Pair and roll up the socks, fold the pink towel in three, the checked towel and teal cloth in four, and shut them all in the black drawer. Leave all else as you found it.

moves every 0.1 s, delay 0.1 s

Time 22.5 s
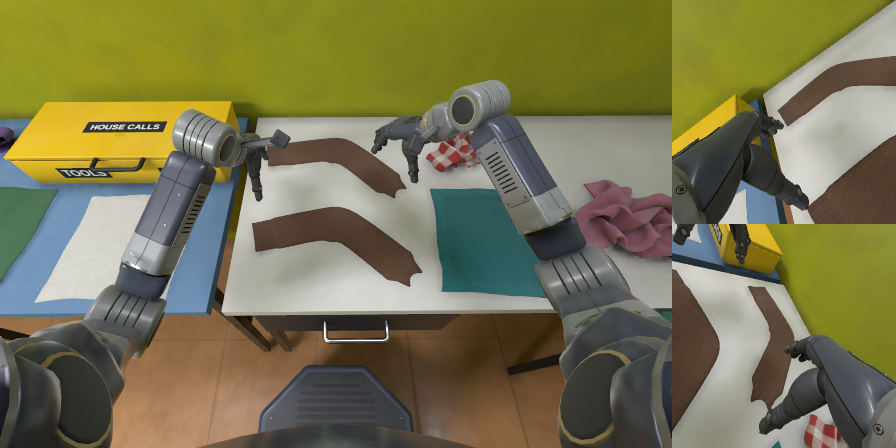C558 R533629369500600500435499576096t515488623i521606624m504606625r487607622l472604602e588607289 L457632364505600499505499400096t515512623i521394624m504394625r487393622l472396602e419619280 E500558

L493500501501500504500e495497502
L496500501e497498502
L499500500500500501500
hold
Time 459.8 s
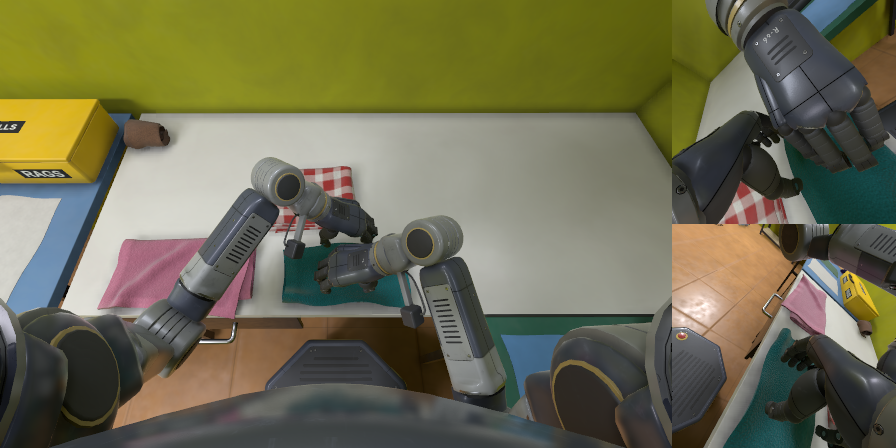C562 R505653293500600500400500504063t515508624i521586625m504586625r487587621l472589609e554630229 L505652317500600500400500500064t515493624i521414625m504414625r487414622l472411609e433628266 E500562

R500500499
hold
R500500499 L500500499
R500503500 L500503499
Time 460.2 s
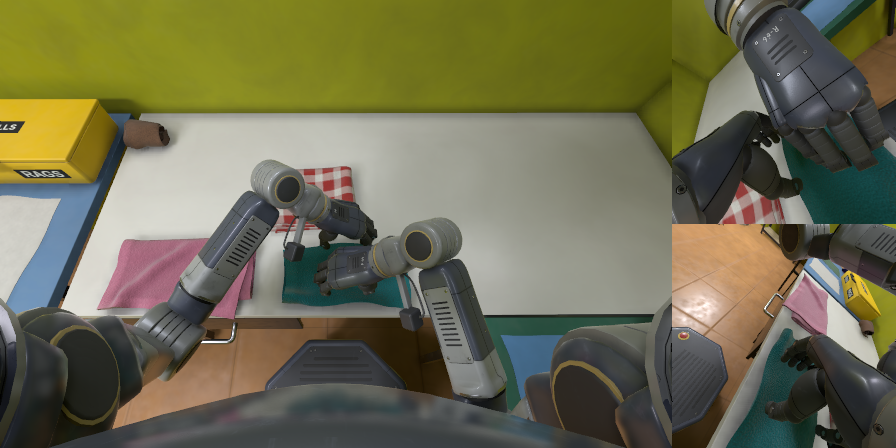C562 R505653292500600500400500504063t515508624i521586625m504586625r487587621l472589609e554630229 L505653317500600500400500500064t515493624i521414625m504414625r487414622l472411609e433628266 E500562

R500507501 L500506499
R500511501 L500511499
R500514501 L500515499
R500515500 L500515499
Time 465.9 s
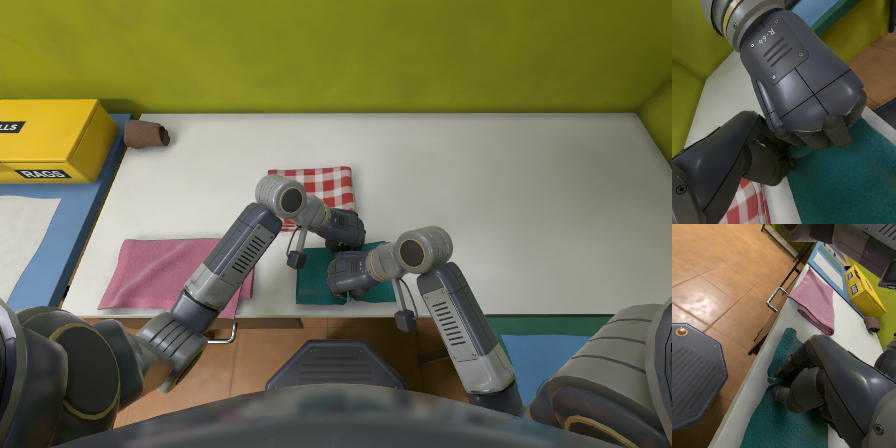C562 R505662294500600501400500504006t514529625i521550626m504550626r488548622l472549609e562630230 L505662317500600500400500500003t518466624i522446626m503449625r487453622l472451609e433630262 E500562

Re512499503
Re512499504
Re513499505
Re514498505
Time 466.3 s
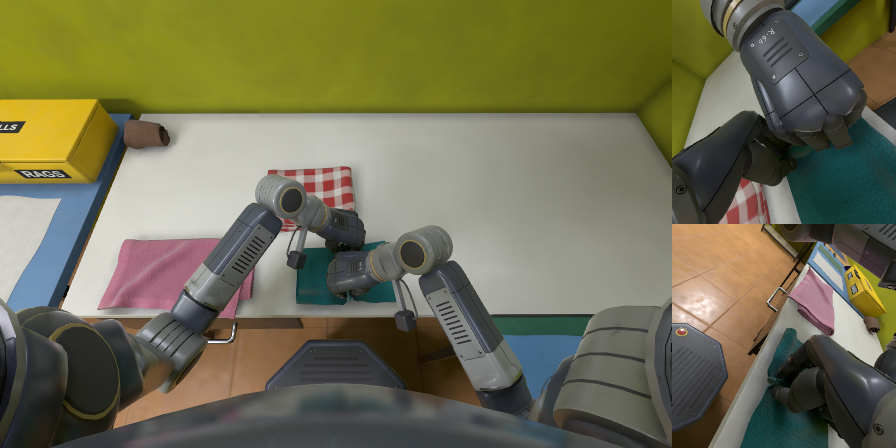C562 R505661294500600501400500504006t514529624i521550626m503550626r488548622l472549609e567629232 L505661317500600500400500500003t518466624i522446626m503449625r487453622l472451609e433630262 E500562

Re514497506
Re515497507
Re517497508
Re519496510
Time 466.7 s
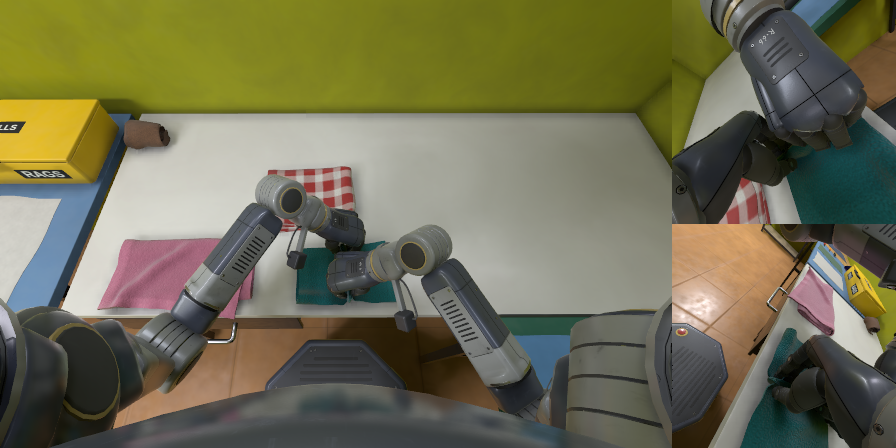C562 R505661294500600501400500504006t514529624i521550626m503550626r488548622l472549609e573628235 L505661317500600500400500500003t518466624i522446626m503449625r487453622l472451609e433630262 E500562

Re520495511
Re521493513
Re523492515
Re525490518
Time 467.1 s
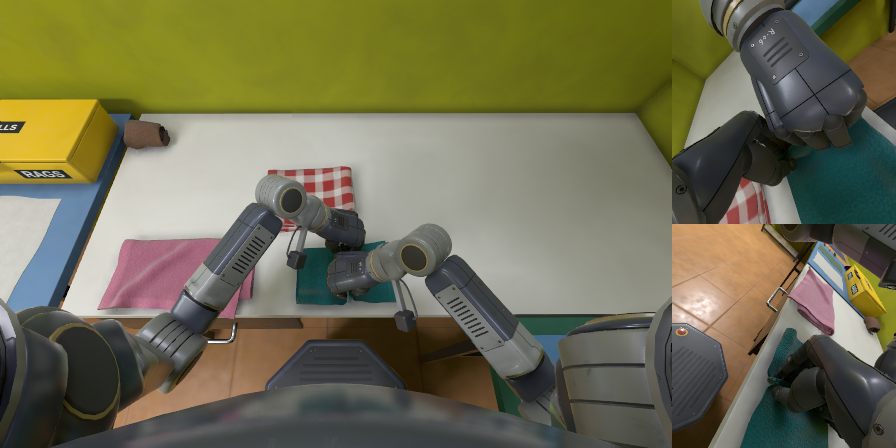C562 R505662294500600501400500504006t514529624i521550626m503550626r488548622l472549609e579627239 L505662317500600500400500500003t518466624i522446626m503449625r487453622l472451609e433630262 E500562

R501501498e521491517 L500500499
R501497498e514494512 L500496499
R502490498e507497506 L501489499
R503482499e502498502 L503482499t501467486
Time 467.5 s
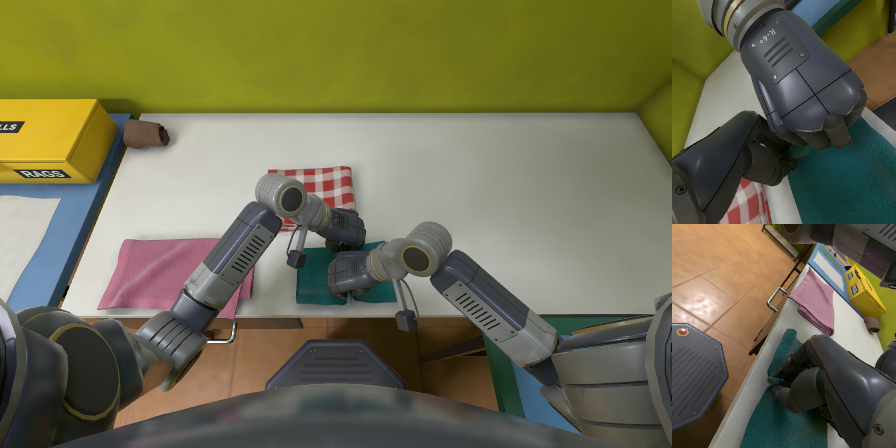C562 R505659293500600500400500504005t514530624i521550626m503550626r488548622l472549609e588623246 L505659317500600500400500500003t518466624i523446626m503450625r487453622l472451609e433629263 E500562

R505478498t505535486e500499501 L506478499
R507478499 L507478499
R510480499 L509479499t501467485i497520491m501509496
R511480499 L511480500
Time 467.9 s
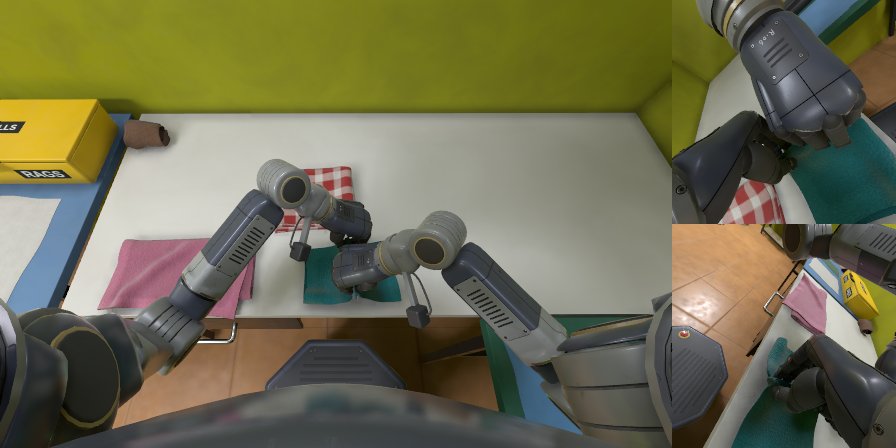C562 R508650293500600500400500504005t514530625i521551626m503550626r488548622l472549609e588623246 L508650317500600500400500500002t518465625i521445626m503450625r487453622l472451609e432627270 E500562

R513481499 L513480500i498521491
R513482498m502489494 L513481500m502509496
R514482498 L514482499i500522491
R514483498 L514483499t502467485
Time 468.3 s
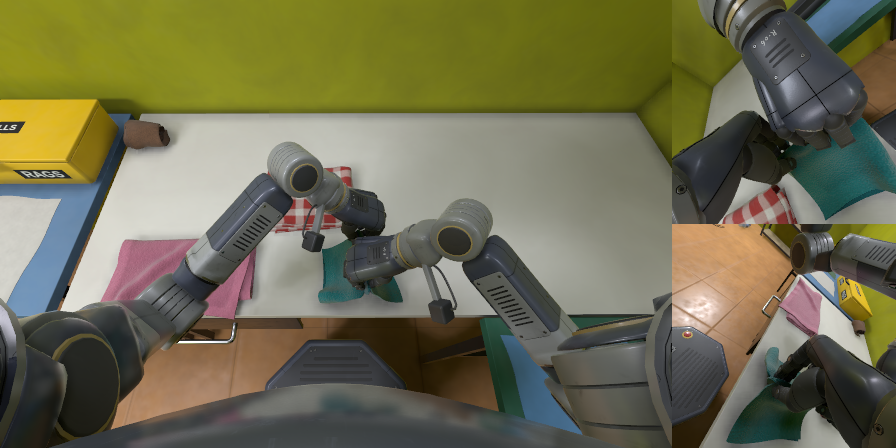C562 R513643293500600500400500504005t514530625i521550626m507550626r488548622l472549609e589622245 L513643317500600500400500500002t518465625i521445627m502451625r487453622l472451609e433625276 E500562

R515484499 L515484500m502509495
R516485499e508495500 L516485500t500466485i496522491
R516486499e509495500 L516486499
R515488499 L515487499i496523490m503508496
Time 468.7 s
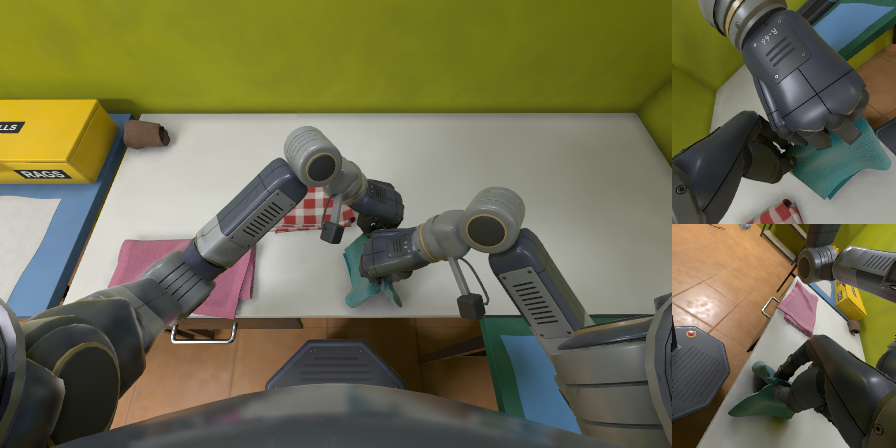C562 R520636293500600500400500504005t515530625i521550626m508550626r488548622l472549609e591621245 L520636317500600500400500500001t518464625i522444627m502453625r487453622l472451609e436621284 E500562

R512490498 L512490500t501466484i498524490
R508494498 L508494500
R504497499 L504496499m499510495
R502498499
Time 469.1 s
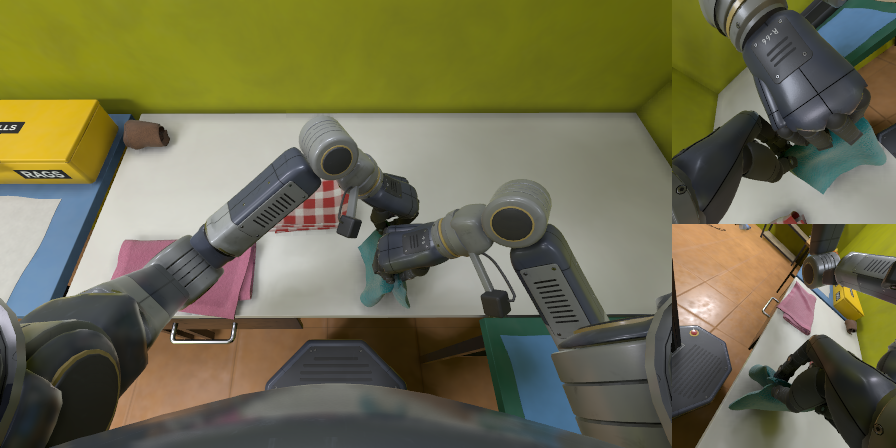C562 R525632293500600500400500504005t515530625i521550626m508550626r488548622l472549609e593620244 L525632317500600500400500500001t519464625i522444627m504452626r487453622l472451609e439618290 E500562

hold
hold
hold
hold
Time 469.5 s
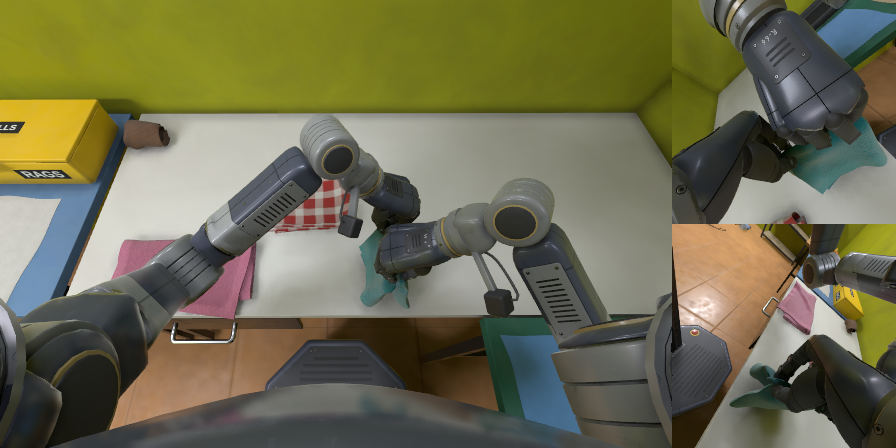C562 R526632293500600500400500504005t515530625i521550626m508550626r488548622l472549609e593619244 L525632317500600500400500500000t519464625i521444627m502453625r487453622l472451609e439618290 E500562

hold
hold
hold
hold
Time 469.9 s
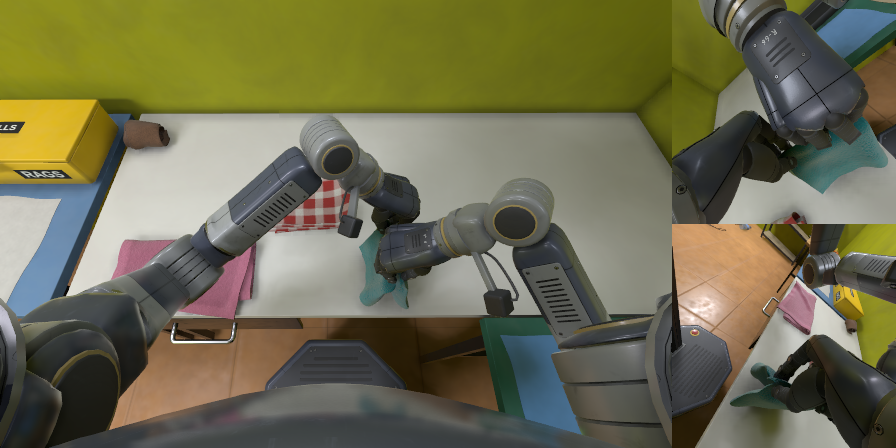C562 R526632293500600500400500504005t515530625i521550626m508550626r488548622l472549609e593619244 L525632317500600500400500500000t519464625i521444627m502453625r487453622l472451609e439618290 E500562

hold
hold
hold
hold
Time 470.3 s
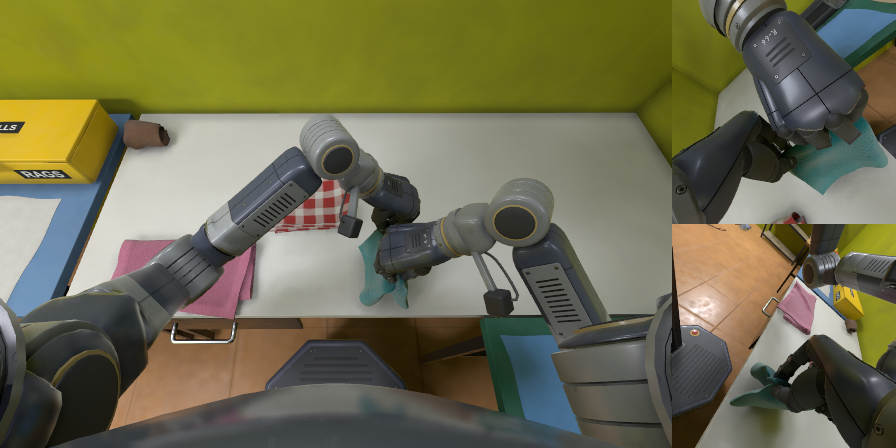C562 R526632293500600500400500504005t515530625i521550626m508550626r488548622l472549609e593619244 L525632317500600500400500500000t519464625i521444627m502453625r487453622l472451609e439618290 E500562

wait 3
R499500499 L499500500
Re500497497 Le498497499
Re500492494 L499501499e498495497
Re501488491 Le498493494
R500501499e501485489 Le498491492
Re501482489 Le498489492
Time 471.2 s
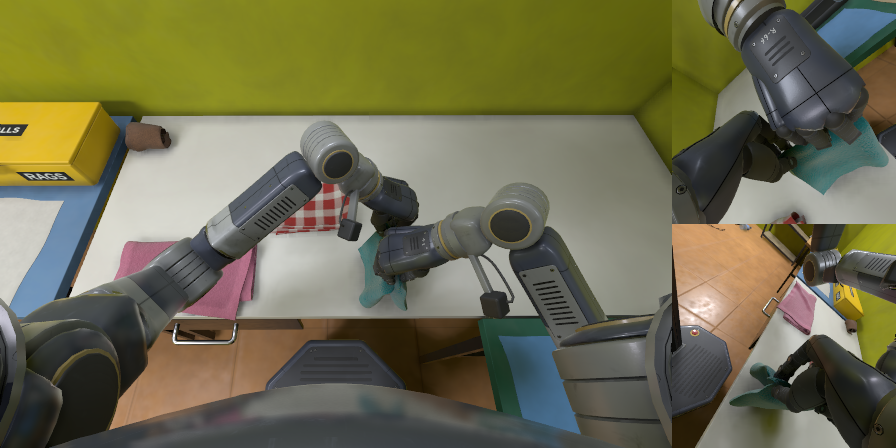C562 R525636293500600500400500504005t515530625i521550626m508550626r488548622l472549609e593618241 L525636317500600500400500500000t519464625i521444627m502453625r487453622l472451609e438618288 E500562

Re502480489 Le499488491
Re503478490 Le499487490
Re503477491 Le499486490
Re502478492 Le499486491
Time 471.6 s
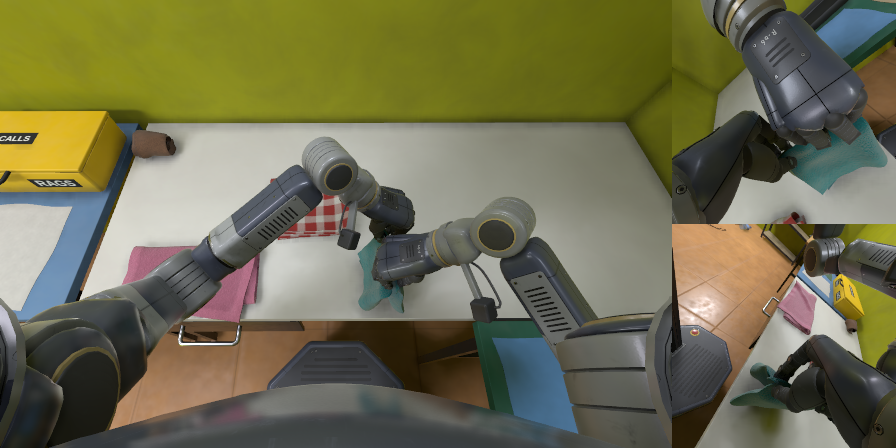C562 R525643293500600500400500504005t515530625i521550626m508550626r488548622l472549609e594618238 L525643317500600500400500500000t519464625i521444627m502453625r487453622l472451609e438621285 E500562

Re502479493 Le499486492
R499499498e502481495 L499499499e499487493
Re501484496 Le500489494
Re501488497 Le500491496
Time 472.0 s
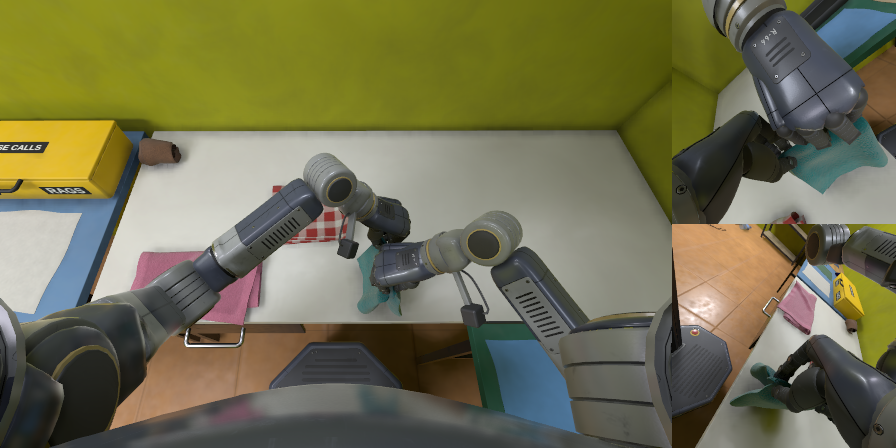C562 R525652293500600500400500504005t515530625i521550626m508550626r488548622l472549609e595616235 L525652317500600500400500500000t519464625i521444627m502453625r487453622l472451609e437623280 E500562

R500499499 L500499500
Re500496499 Le500497499
hold
hold
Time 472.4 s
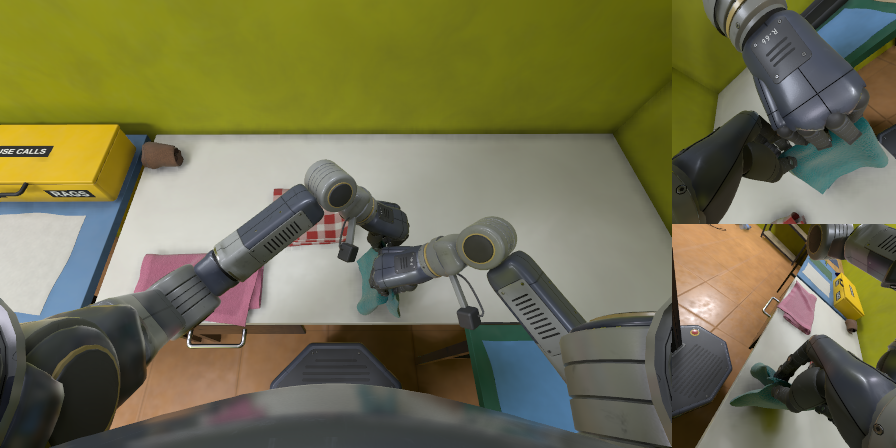C562 R525655293500600500400500504005t515530625i521550626m508550626r488548622l472549609e595617234 L525654317500600500400500500000t519464625i521444627m502453625r487453622l472451609e437624279 E500562

hold
hold
hold
R499498499500500498500 L499498500500500498500
R498497499500500496500 L498498500500500495500
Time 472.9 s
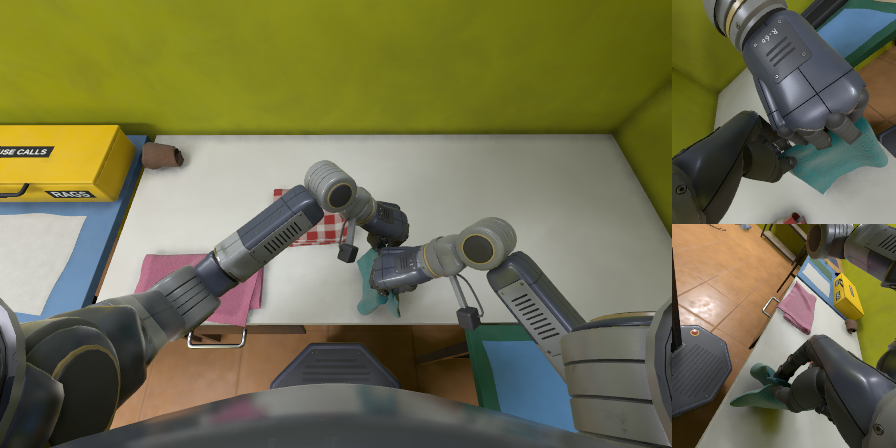C562 R526655293501600500400501504005t515530625i521550626m508550626r488548622l472549609e595617234 L525654317500600500400500500000t519464625i521444627m502453625r487453622l472451609e437624279 E500562

R497497499500500493500 L497498500500500492500
R497497499500500490500 L497497500501500490500
R497497499500501489500 L496498500500500490500
R497498499501501489500e484511512 L496499500500500490500
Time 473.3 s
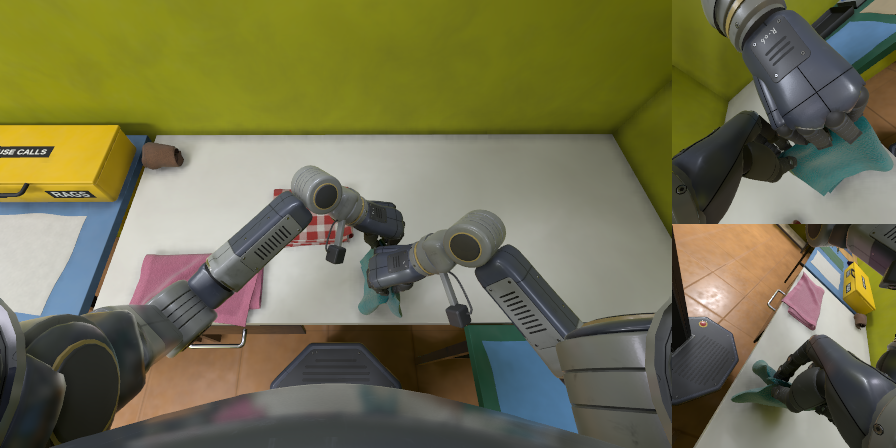C562 R525654293514599500401514504005t515529625i521550625m508549626r488548622l472549609e592620241 L525654317515599500401515500000t519463625i521444627m502453625r487453622l472451609e436627272 E500562

R496499499501500489500t504536485m497490495e476515508 L496500499500500489500
R496500499500500489500i498481491e470516506 L496500499500500489500
R495501498500500489500e467516504 L495500499500500489500
R493502499500500490500e464515502 L493501499500500490500
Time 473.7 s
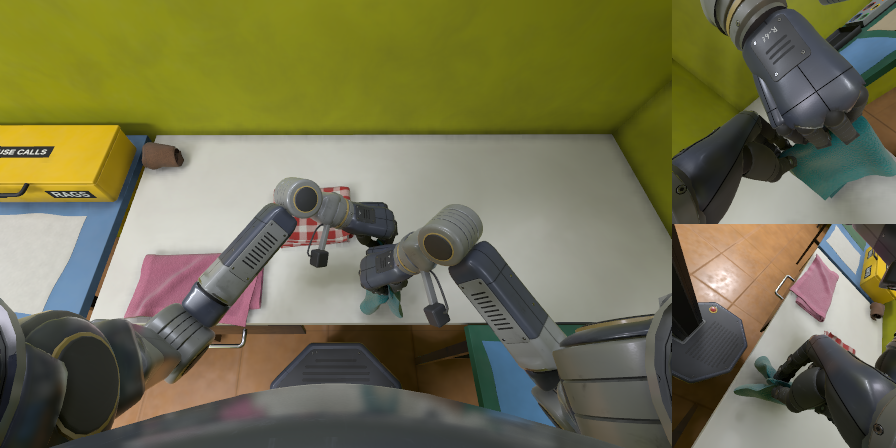C562 R524654293528596500404528504005t514529625i521549625m507549626r488548622l472549609e584625243 L524654317529596500404529500000t519463625i521443627m502453625r487453622l472451609e436629265 E500562

R491502500500500492500e466512501 L491503499500500492500
R489503499500500493500e470509500 L489504499500500494500
R485505498500500495500e471507498 L486505499500500495500
R482506498500500496500e470506496 L483506499500500496500
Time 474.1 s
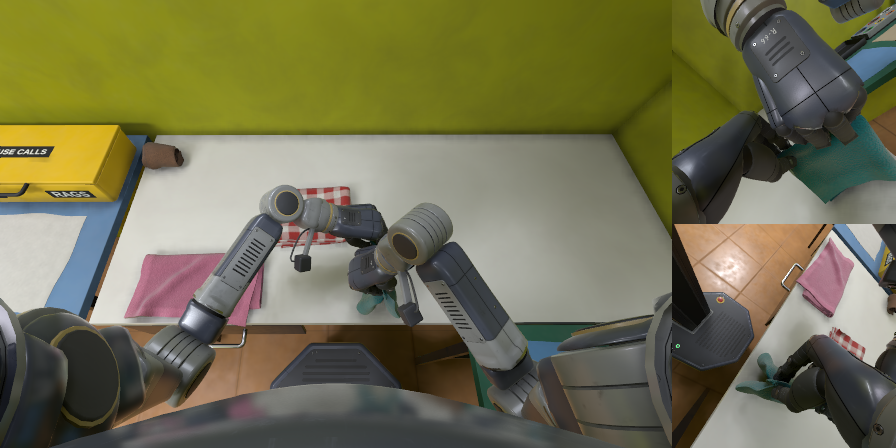C562 R521655293539592500408539504005t514529625i521548625m507549626r488548622l472549609e570630243 L520655317540592500408540500000t519463625i521443627m502453625r487453622l472451609e437631257 E500562

R482507499e474504495 L482507499
R483507499e480503496 L483507499500500499500
R484506499501500499500e485502498 L484507499
R485506499e487501499 L485507499
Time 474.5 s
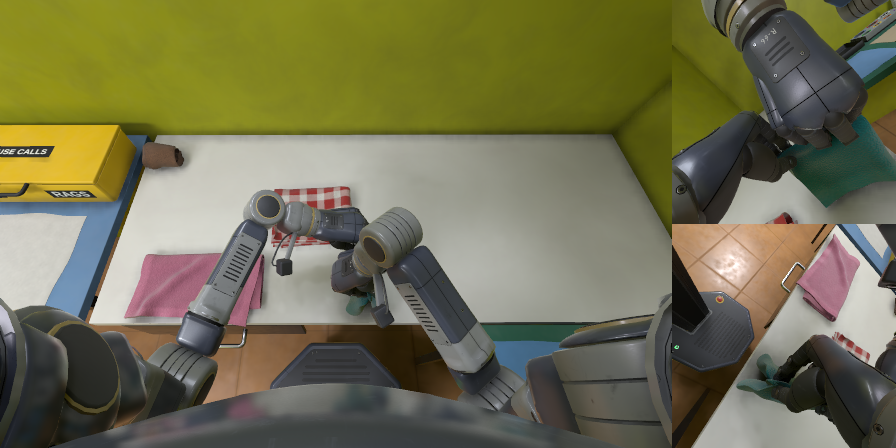C562 R512658293542591500409542504005t514529625i521548625m507549626r488548622l472549609e558632242 L512658317543590500410543500000t519463625i521443627m502453625r487453622l472451609e439632250 E500562

R487506499 L486506500
R489505499 L489505499
R491504498 L492504499
R494503499 L494502499
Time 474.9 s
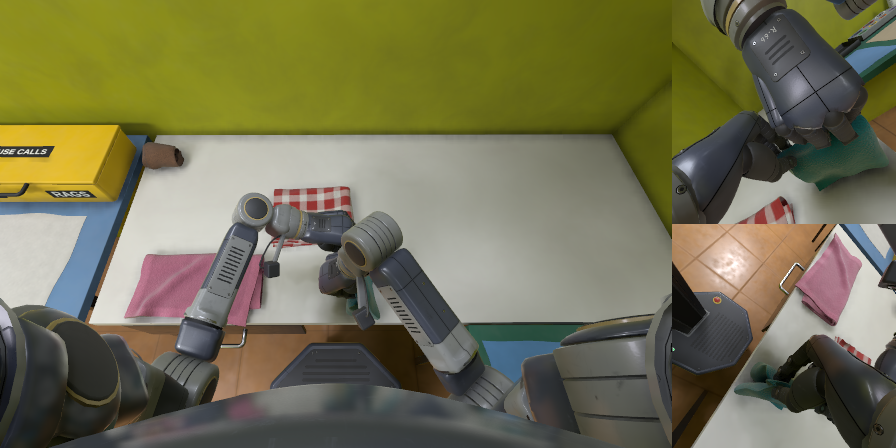C562 R507661293542591500409542504005t514529625i521548625m507549626r488548622l472549609e554632242 L507661317543590500410543500000t519463625i521443627m502453625r487453622l472451609e440632248 E500562

hold
hold
hold
hold
R497501499 L497502499
